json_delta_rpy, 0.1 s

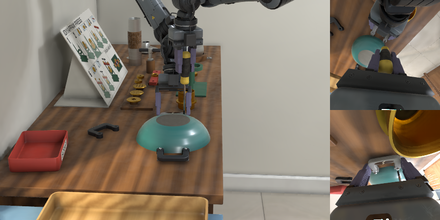R 70 -101 23, 26 43 -87, -86 51 0, 85. L 53 -58 179, 1 -1 -100, -99 17 -1, 30. Base. Camera 904 1323 643, -46 -82 -35, -87 49 -1

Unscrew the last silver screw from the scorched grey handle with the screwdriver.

{"right": {"grip": 0.80}, "left": {"rotation": {"roll": 0.2, "pitch": 0.0, "yaw": -11.9}, "grip": 0.00}}
